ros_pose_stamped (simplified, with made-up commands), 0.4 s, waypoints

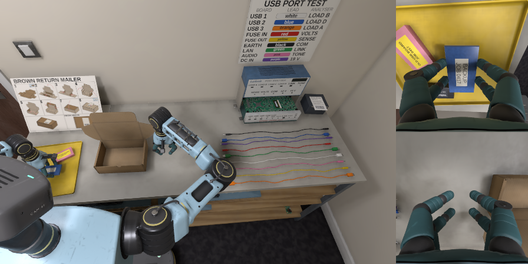R 471 -231 1009, 0 0 -100, 0 100 0, 26, tips 19 -21 131, 19 21 131, -19 21 131, -19 -21 131. L 453 329 908, 1 0 -100, -100 -5 -1, 48, tips 19 32 131, 19 -33 131, -19 -33 131, -19 32 131. Base. Camera -60 -315 1849, 59 -7 -80, -8 -100 3
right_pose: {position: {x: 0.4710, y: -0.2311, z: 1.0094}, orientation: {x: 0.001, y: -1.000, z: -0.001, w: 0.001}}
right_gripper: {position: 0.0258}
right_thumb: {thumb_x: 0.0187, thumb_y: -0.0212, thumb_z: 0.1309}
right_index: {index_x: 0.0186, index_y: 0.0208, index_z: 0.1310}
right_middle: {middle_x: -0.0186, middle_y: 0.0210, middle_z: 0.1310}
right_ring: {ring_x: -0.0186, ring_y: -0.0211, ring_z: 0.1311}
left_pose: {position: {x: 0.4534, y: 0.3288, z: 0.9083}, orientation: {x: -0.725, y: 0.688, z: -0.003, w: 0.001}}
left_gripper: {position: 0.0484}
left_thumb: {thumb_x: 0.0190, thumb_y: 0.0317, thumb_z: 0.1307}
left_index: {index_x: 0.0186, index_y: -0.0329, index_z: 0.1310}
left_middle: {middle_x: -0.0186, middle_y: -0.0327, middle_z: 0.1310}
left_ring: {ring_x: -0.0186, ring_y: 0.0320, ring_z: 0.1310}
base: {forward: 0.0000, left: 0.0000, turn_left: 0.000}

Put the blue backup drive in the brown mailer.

right_pose: {position: {x: 0.4711, y: -0.2312, z: 1.0093}, orientation: {x: 0.001, y: -1.000, z: -0.001, w: 0.000}}
right_gripper: {position: 0.0257}
right_thumb: {thumb_x: 0.0188, thumb_y: -0.0214, thumb_z: 0.1309}
right_index: {index_x: 0.0186, index_y: 0.0208, index_z: 0.1316}
right_middle: {middle_x: -0.0186, middle_y: 0.0213, middle_z: 0.1316}
right_ring: {ring_x: -0.0186, ring_y: -0.0214, ring_z: 0.1310}
left_pose: {position: {x: 0.4533, y: 0.3287, z: 0.9316}, orientation: {x: -0.725, y: 0.688, z: -0.001, w: 0.000}}
left_gripper: {position: 0.0334}
left_thumb: {thumb_x: 0.0189, thumb_y: 0.0189, thumb_z: 0.1282}
left_index: {index_x: 0.0186, index_y: -0.0121, index_z: 0.1261}
left_middle: {middle_x: -0.0186, middle_y: -0.0120, middle_z: 0.1261}
left_ring: {ring_x: -0.0186, ring_y: 0.0121, ring_z: 0.1264}
